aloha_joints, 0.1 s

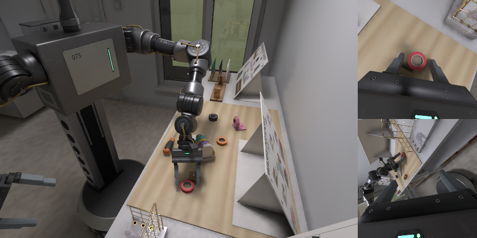R joints -34 70 48 126 -66 21 141, 378 -409 193, 42 65 -63, -17 -63 -76, 110. L joints 88 7 -119 85 -27 -13 -71, 599 -59 38, 33 -50 -80, -83 -56 0, 66. Torso joints 680. Base. Camera 825 -440 641, -45 67 -59, 84 55 -2
[1.544, 0.126, -2.072, 1.491, -0.463, -0.222, -1.236, 0.60, -0.586, 1.222, 0.839, 2.199, -1.152, 0.368, 2.466, 1.00, 0.680, 0.000, 0.000, 0.000]

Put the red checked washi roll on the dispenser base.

[1.514, 0.115, -2.081, 1.458, -0.438, -0.227, -1.260, 0.60, -0.586, 1.222, 0.838, 2.198, -1.151, 0.368, 2.465, 1.00, 0.680, 0.000, 0.000, 0.000]
